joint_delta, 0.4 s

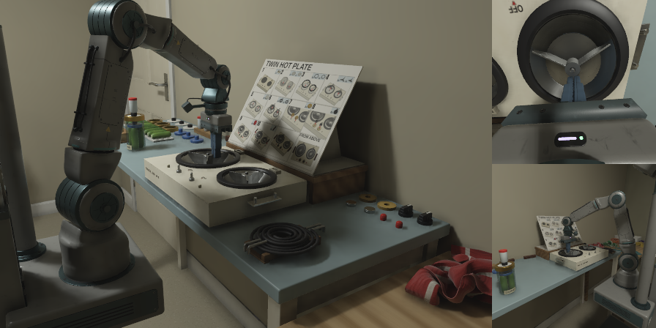R joints -18 11 7 108 -2 63 23, 454 171 79, -2 -1 -100, -3 100 -1, 1. Torso joints 379. Base. Camera -83 -899 412, 49 82 -29, 86 -51 0

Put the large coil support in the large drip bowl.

R500500500500500500500517
